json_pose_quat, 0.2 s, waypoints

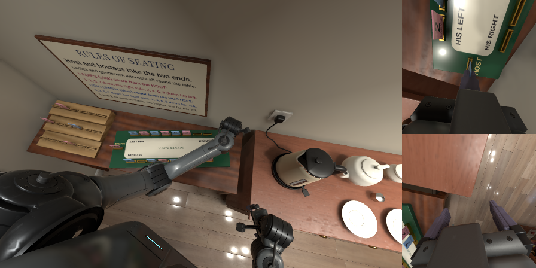R 252 -204 936, 0 0 -100, -69 -73 0, 94. L 496 72 887, 0 0 -100, 83 56 0, 2. Base. Camera 207 31 1674, 31 20 -93, 55 -84 0
{"right": {"position": [0.252, -0.204, 0.936], "rotation": [0.002, 0.929, -0.369, 0.000], "gripper": 0.094}, "left": {"position": [0.496, 0.072, 0.887], "rotation": [0.000, -0.470, -0.882, 0.000], "gripper": 0.002}, "base": [0.000, 0.000, 0.000]}

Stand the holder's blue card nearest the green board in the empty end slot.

{"right": {"rotation": [0.000, 0.931, -0.364, 0.001]}, "left": {"position": [0.496, 0.072, 0.879], "gripper": 0.000}, "base": [0.000, 0.001, 0.000]}
